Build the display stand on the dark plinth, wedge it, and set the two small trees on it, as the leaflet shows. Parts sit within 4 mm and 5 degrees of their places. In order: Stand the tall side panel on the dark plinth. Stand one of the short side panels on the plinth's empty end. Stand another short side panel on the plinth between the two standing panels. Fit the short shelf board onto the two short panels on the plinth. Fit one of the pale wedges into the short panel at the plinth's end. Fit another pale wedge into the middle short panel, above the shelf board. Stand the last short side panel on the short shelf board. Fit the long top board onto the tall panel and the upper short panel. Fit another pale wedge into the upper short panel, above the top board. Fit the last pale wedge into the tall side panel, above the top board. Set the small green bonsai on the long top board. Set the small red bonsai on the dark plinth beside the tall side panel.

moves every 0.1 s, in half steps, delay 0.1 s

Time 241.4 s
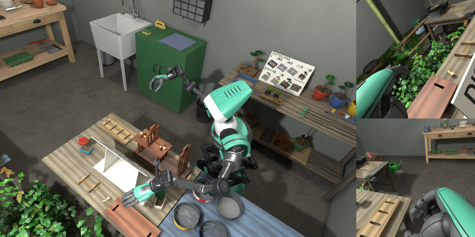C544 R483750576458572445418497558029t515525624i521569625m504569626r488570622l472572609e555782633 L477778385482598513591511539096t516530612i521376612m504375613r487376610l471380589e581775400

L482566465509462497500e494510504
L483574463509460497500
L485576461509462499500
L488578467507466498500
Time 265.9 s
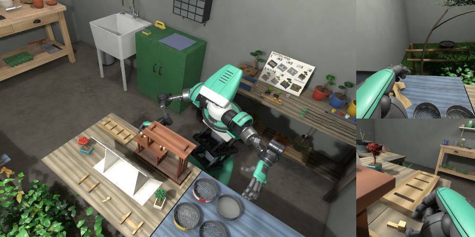C544 R466813522456582463414474544009t515529625i515564626m506544575r491540566l479539560e502803610 L597729384444583499519514597096t515531612i521376612m504376614r488375609l471379588e659763446

hold
hold
R490514492499494502500
R479530487497490501500
R476538484
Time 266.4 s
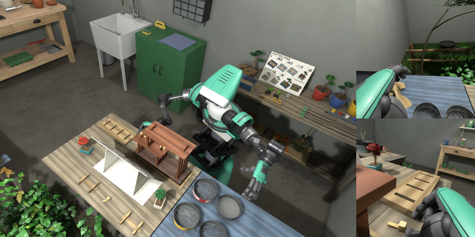C544 R465813521457582462414474543009t515529625i515564626m506544575r491540566l479539560e502804610 L597729384444583499519514597096t515531612i521376612m504376614r488375609l471379588e659763446

R482530486
R490518491
R497506497
Rt500499500
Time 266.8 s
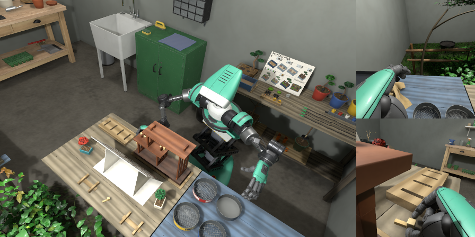C544 R461819518458581460412474540009t515530624i515564626m506544575r491540566l479539560e502805610 L597730384444583499519514597096t515531612i521376612m504376614r488375609l471379588e659763446

hold
Rt500502500i501496500
Rt500504500i501494500
Ri500494500
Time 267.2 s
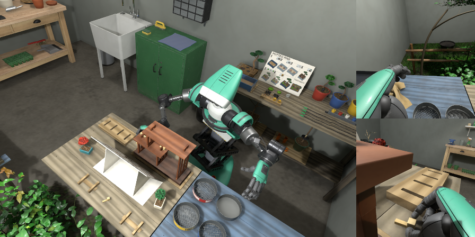C544 R461820518458581460412474540007t516531624i516562626m506544575r491540566l479539560e502806610 L597730384444583499519514597096t515531612i521376612m504376614r488375609l471379588e659763446

Rt499504500i500494500
Rt500504499i501493498m500500499 L500498500
Rt501514495i503484494m500500497r500500498l500501498
Rt502523491i505477489r500500497l501500497
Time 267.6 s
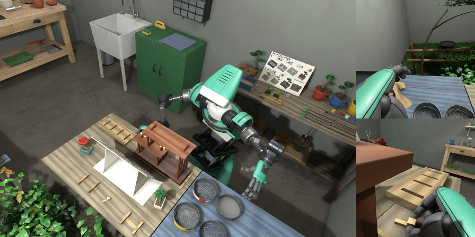C544 R461820518458581460412474541003t516533625i516558626m506544574r491540566l479539560e503806610 L597729384444583499519514597096t515531612i521376612m504376614r488375609l471379588e659763446

Rt501518493i503484493m500500497l501500497
Rt500511496i502491496m500500497r500500497l501501497
Rm500500497r500500497l501500497
Rt500510497m500500497l500500498
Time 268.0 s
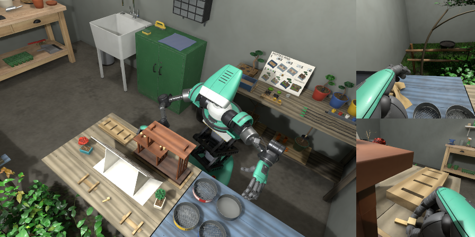C544 R461820518458581460412474541002t516534624i516558625m506544570r491540562l479540556e503806610 L597729384444583499519514597096t515531612i521376612m504376614r488375609l471379588e659763446

Rm500500497r499500497l500500498
hold
Ri501490497m500500497r500500498l501499500
Rm500500498
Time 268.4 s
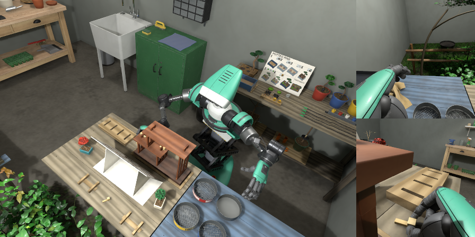C544 R461820518458581460412474541002t515534624i516558625m506544567r490540559l479540553e503806610 L597729384444583499519514597096t515531612i521376612m504376614r488375609l471379588e659763446

hold
hold
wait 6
R499476502500498500500
R499448504500494500500
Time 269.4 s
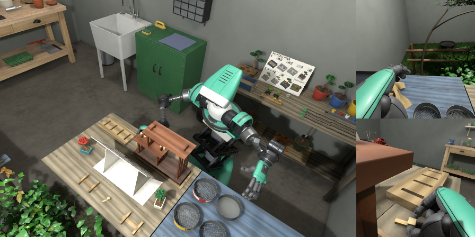C544 R461820518458581460412474540002t515534624i516558625m506544565r491539559l480538554e503806610 L597729384444583499519514597096t515531612i521376612m504376614r488375609l471379588e659763446

R496418511500484500500
R493406521500474500500e488456542
R494392525500466500500e490448556
R498390525500462500500e494448555
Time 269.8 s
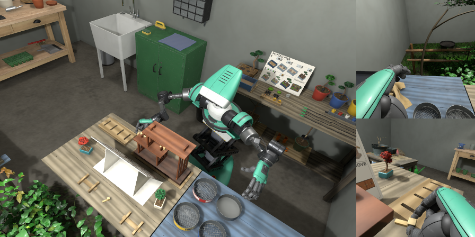C544 R460803521463581455408474529002t515534624i516558625m506544565r491539559l480538554e501800614 L597730384444583499519514597096t515531612i521376612m504376614r488375609l471379588e658763446

R504388518500460500500e500452546
R510390514500460500500
R517392506500460500500
R521396501499460497500
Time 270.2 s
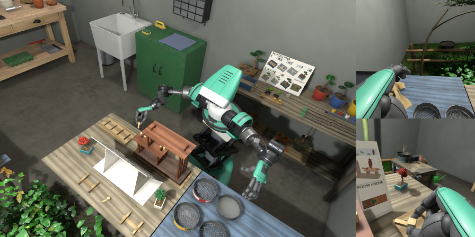C544 R462781524476582447404473502002t515534624i516558625m506544565r491539559l480538554e500790624 L597729384444583499519514597096t515531612i521376612m504376614r488375609l471379588e658763446

R526400492499460497500
R530404487500460500500
R532410479500460500500e487470468
R532416473500462500500
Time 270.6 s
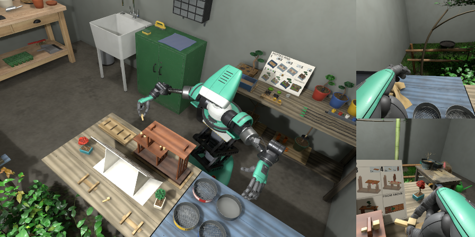C544 R468761522492582443407474475002t515534624i516558625m506544565r491539559l480538554e498785622 L597729384444583499519514597096t515531612i521376612m504376614r488375609l471379588e658763446

R533424464498462499500
R533434458500460500500
R527444450500460500500
R521454442500460500500
